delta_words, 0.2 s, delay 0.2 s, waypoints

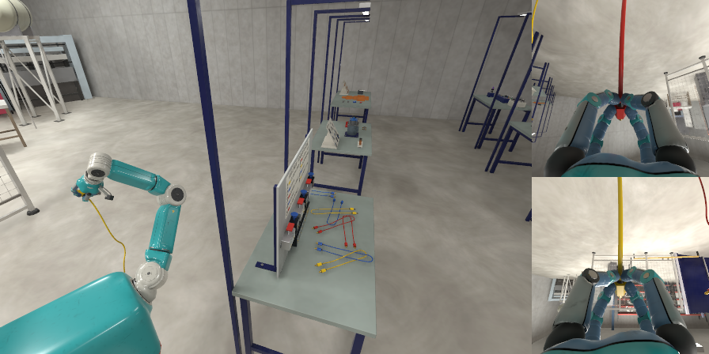R -726 544 867, -65 72 24, -72 -49 -49, 13, tips 0 -10 121, 9 0 121, 0 17 123, -17 0 123. L -1015 549 615, -15 73 67, -57 48 -66, 12, tips 0 9 121, 9 0 121, 0 -17 123, -17 0 123. Base. Camera 1230, -1 48 88, 100 2 0

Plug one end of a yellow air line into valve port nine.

R right 0 tipaway 0 close 13t500519487i474500479m500469478r531500478 L left 1 down 1 away 1 tipaway 0 close 12t500482488i473500479m500531478r531500478 B412491573
